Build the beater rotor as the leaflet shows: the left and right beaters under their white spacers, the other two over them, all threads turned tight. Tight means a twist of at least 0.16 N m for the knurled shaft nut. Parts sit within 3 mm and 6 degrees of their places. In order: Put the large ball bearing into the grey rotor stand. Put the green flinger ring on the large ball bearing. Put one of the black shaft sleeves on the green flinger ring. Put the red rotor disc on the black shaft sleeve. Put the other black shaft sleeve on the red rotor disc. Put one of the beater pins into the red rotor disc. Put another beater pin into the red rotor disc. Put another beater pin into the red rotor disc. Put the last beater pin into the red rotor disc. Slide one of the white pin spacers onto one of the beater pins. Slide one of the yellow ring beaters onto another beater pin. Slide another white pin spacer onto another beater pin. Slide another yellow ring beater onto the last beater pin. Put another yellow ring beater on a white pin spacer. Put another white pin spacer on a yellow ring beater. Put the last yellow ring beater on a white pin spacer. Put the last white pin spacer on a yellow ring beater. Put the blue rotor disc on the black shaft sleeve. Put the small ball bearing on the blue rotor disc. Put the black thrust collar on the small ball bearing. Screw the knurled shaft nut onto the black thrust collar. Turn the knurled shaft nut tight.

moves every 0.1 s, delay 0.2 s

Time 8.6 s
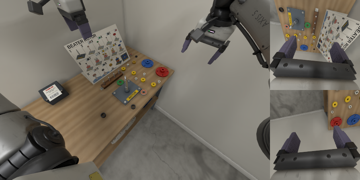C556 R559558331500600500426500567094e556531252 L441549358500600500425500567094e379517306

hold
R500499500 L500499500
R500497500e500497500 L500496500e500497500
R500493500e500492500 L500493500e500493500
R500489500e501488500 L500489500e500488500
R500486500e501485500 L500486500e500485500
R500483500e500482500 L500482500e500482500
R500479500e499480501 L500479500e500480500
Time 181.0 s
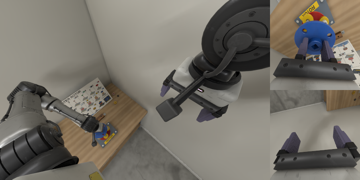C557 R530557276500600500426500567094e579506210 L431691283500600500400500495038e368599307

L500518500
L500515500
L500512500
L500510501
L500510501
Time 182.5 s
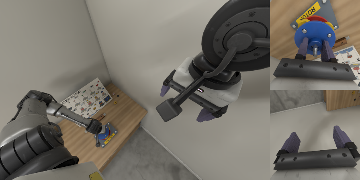C557 R530557276500600500426500567094e579507210 L431706283500600500400500495044e370609303

L499499500
L500493500
L500485500
L500473500
L500463500
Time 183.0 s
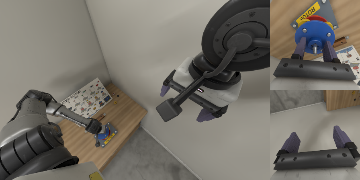C557 R530557276500600500426500567094e579507210 L431703283500600500400500495049e369607304

L500458501
L500459501
L500468500
L500479500
L500490499
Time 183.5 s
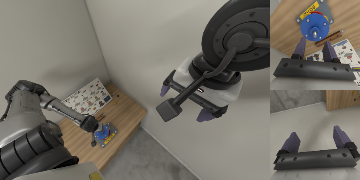C557 R530557276500600500426500567094e579507210 L431683283500600500400500495049e368593309

L500496500
hold
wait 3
L500501499
hold
hold
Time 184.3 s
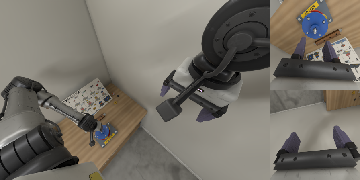C557 R530557276500600500426500567094e579507210 L431681283500600500400500495049e367591309

hold
R501499492
R502497483
R504494469
R506492458
R507491450e515494457
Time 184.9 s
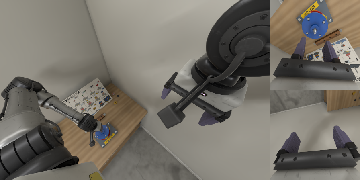C557 R531556271500600500426500567094e581506205 L431681283500600500400500495049e367591309

R507491448e514495454
R506491446e513497452
R507491446e513501452
R507490446e512504451
R507490446e510506450
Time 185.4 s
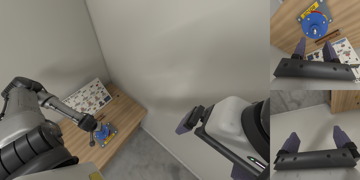C557 R534552245500600501426500567094e589504181 L431681283500600500400500495049e367591309

R507490446e509509450
R507491446e508512450
R507491448e506515452
R506492452e504516455
R505493463
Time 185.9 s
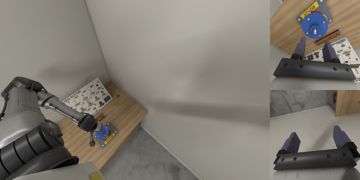C557 R538547218500600501426500567094e593510155 L431681283500600500400500495049e367591309

R503495475
R501497487
hold
hold
hold
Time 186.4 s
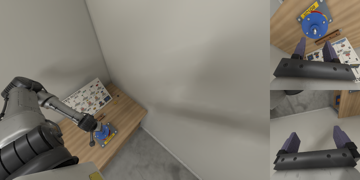C557 R539544204500600500426500567094e594514145 L431681283500600500400500495049e367591309

B503500500
B512500500
B526500500
R501500501 B540500500
B551500500
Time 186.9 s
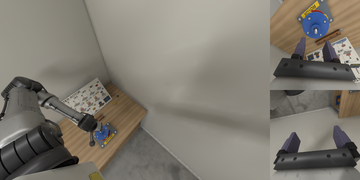C557 R540544205500600500426500567094e594514145 L432681283500600500400500495049e368591310

B559501500
B564501500
B566500500
B564500500
B560501500
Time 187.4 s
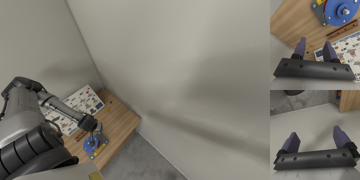C556 R539544207500600500425500567094e592513146 L430680285500600500400500494049e364590309

B552500500
B541500500
B527500500
B514500500
R500500499
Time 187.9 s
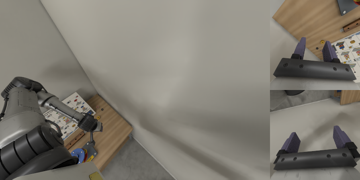C556 R546544209500600500426500567094e601514151 L438680288500600500400500494049e374591314

hold
hold
hold
hold
L499503507500497500497
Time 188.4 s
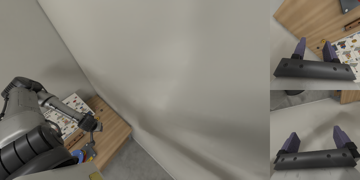C557 R539545209500600500426500567094e594515150 L431682287500600500400500494049e367592314

L499506516501493501500
L496511528502488502500
L494515536503485502500
L491517542503483502500
L489518542503481502500
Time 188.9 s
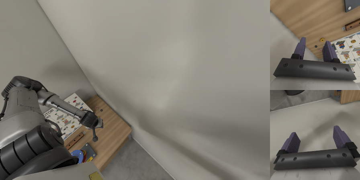C557 R539545209500600500426500567094e594515150 L429686297497600502402498479046e367591315

L486519542503481503500
L484520540503481503500
L483520539503482502500
L481521538503482502500
L480521537503481502500
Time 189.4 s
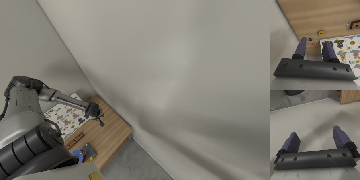C557 R539545209500600500426500567094e594515150 L422696319492600505415496448046e368592315

L478522536503481503500
L477523534503482503500
L476523532503482503500
L474524531504481502500
L473524530504481502500
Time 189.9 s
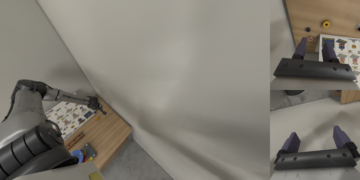C557 R539545209500600500426500567094e594515150 L410708337485599506437495423046e370598314

L473526528503482503500
L473528526503482503500
L474530522503482503500
L476530518503483502500
L484526512503487502500
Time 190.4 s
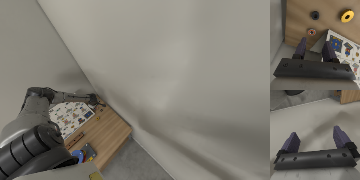C557 R539545209500600500426500567094e594515150 L396722351479598505466498406046e374611311

L490520506502491501500
L497511502501495501500
hold
L500500500
hold
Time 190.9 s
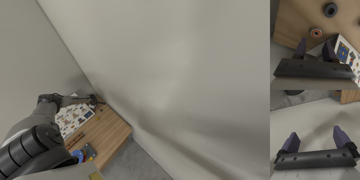C557 R539545209500600500426500567094e594515150 L392730354476597504481500402046e379620309

hold
hold
L500508500
L500517500
L501522499
L501519500e514515499
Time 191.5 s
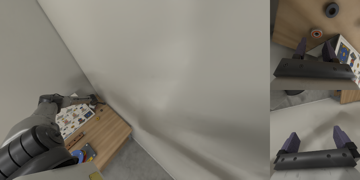C557 R539545209500600500426500567094e594515150 L391734354476597504480500402046e381623308

L499511500e509508500
hold
hold
hold
L501501500500500500479
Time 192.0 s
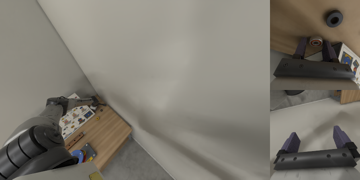C557 R539545209500600500426500567094e594515150 L391739354476597505480500402046e385627308

hold
hold
hold
hold
hold
hold
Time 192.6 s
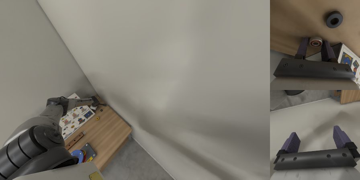C557 R539545209500600500426500567094e594515150 L392739354476597505480500402032e385627308

hold
L500498500
L500490500
L500480500
L499468501
L500462499500501500500
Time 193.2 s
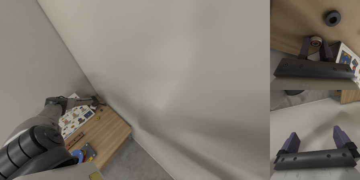C557 R539545209500600500426500567094e594515150 L392736354476597505480500402031e384626308

L502460492500505500500
L505462482500510500500
L509468469499515500500
L511473460499518500500
L510477454499520500500
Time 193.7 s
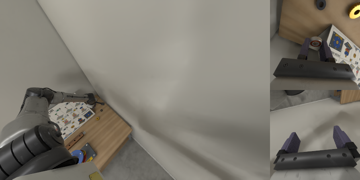C557 R539545209500600500426500567094e594515150 L394716347477597508468500405031e370604312

L509479452500520499500
L507480452500520499500
L507481451499520500500
L505481451499520500500
L504482451500519500500
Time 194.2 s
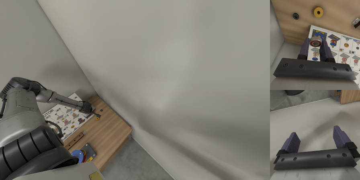C557 R539545209500600500426500567094e594515150 L398705323481597516436500423031e366589313

L502483450500519500500
L502484450500520500500
L500484450500520500500
L499485450500520500500
L497486450500520500500
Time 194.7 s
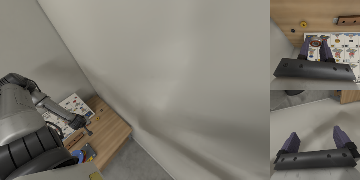C557 R539545209500600500426500567094e594515150 L399696297488597521414500450031e364585313

L496487449500519500500
L495487450500519500500
L494488449500520500500
L492490449500520500500
L490493449500520500500
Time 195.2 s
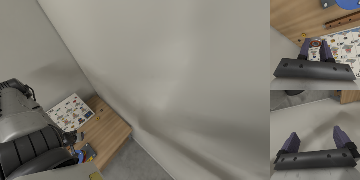C557 R539545209500600500426500567094e594515150 L397689271496597524401500483031e360589306

L488497450500519500500e490517477
L487501453499518500500
L490508466499515500500
L493512480500510501500
L497509492500505500500
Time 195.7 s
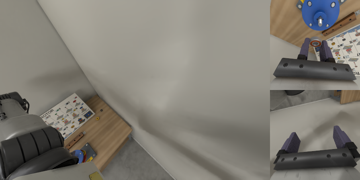C557 R539545209500600500426500567094e594515150 L391688247504597524401500515031e355597295

hold
hold
hold
L500506499
L500511498
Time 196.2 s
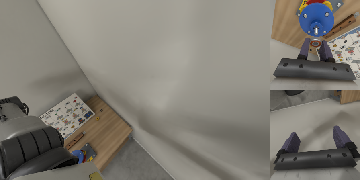C557 R539545209500600500426500567094e594515150 L391690245505597523402500520031e355599292

L501512498
L501511499
L500512500
L500513500
L500512500
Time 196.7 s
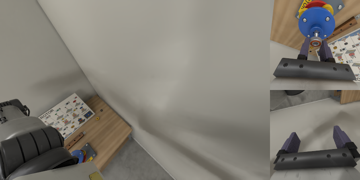C557 R539545209500600500426500567094e594515150 L391696245505597524402500520031e355602290

L500512500
L500511500
L500510500
L501506499
hold
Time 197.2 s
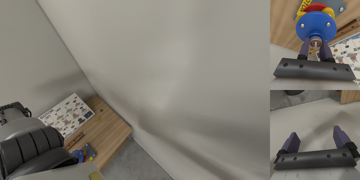C557 R539545209500600500426500567094e594515150 L391701245505597524402500520031e355605288

hold
L500501499500500500512
hold
hold
hold
L500500499
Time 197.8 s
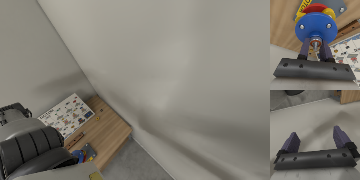C557 R539545209500600500426500567094e594515150 L391703245505597524402500520031e355606287

hold
L500495501
L501487504500499500500
L502486516499495500500
L505493534498490499500
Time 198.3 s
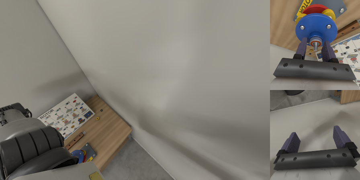C557 R539545209500600500426500567094e594515150 L391702245505597524402500520043e355604288

L508502549497487499500
L510508554496485499500
L509512555496485499500
L509514554497485499500
L509515554497485499500
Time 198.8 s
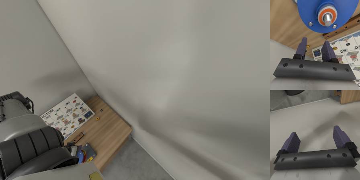C557 R539545209500600500426500567094e594515150 L394701265502598520400502499043e359596302

L509516553496484498500
L509516553496484498500
L509517553497485499500
L509518552497485499500
L509518552496485499500
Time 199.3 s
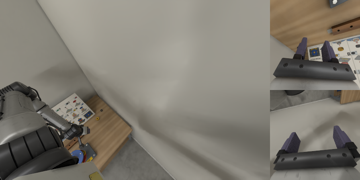C557 R539545209500600500426500567094e594515150 L399709293499599513404503472043e363593309

L509518552496485499500
L509519553497485499500e513516508
L508520551497485499500
L509520551497485499500
L509521550496484499500
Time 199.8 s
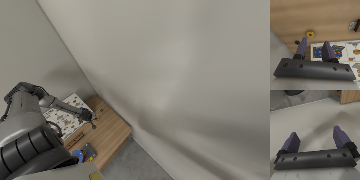C557 R539545209500600500426500567094e594515150 L403719320499600507415503447043e369600312

L509522549496485499500
L507520541497487499500
L505517529498490499500
L502512516499494499500
hold
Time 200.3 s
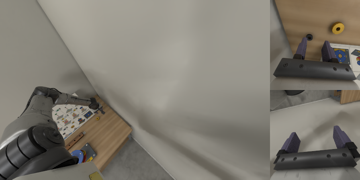C557 R539545209500600500426500567094e594515150 L408729344500600501431500428043e379614314

hold
hold
hold
L500509500500500501495
L500517500
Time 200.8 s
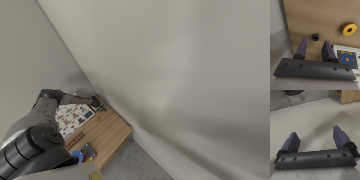C557 R539545209500600500426500567094e594515150 L408731347500600500434500425043e380615314

L501521498
L500519499
L499512500
hold
hold
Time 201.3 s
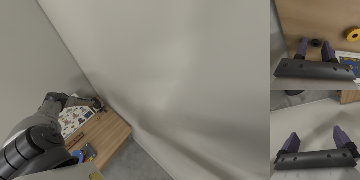C557 R539545209500600500426500567094e594515150 L408740347500600500433500425038e385623312

hold
hold
L500500500
hold
hold
L500500500500500500479
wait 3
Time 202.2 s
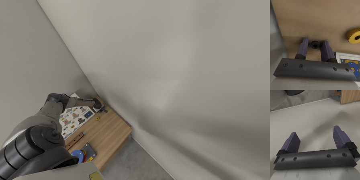C557 R539545209500600500426500567094e594515150 L408740347500600500433500425038e385623312

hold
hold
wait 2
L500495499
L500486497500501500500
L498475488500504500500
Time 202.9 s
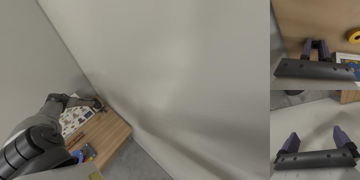C557 R539545209500600500426500567094e594515150 L408740347500600500434500425023e384623312

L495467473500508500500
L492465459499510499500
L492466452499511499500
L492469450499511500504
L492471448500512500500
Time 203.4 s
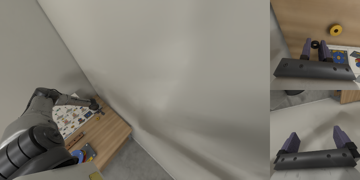C557 R539545209500600500426500567094e594515150 L406726334500600500426500433024e372605313

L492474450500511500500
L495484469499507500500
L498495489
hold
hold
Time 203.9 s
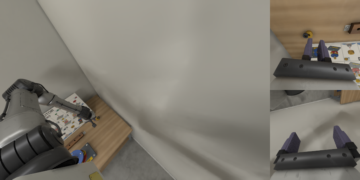C557 R539545209500600500426500567094e594515150 L402713313500600500415500447018e367594313

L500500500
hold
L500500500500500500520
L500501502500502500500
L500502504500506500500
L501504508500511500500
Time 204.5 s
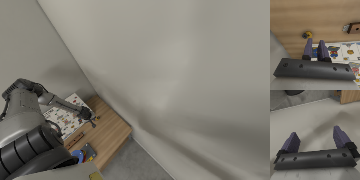C557 R539545209500600500426500567094e594515150 L402714313500600500416500446018e367594313

L502506511500515500500
L502507513500517500500
L502508513500518500500
L502509513500518500500
L502509512500518500500
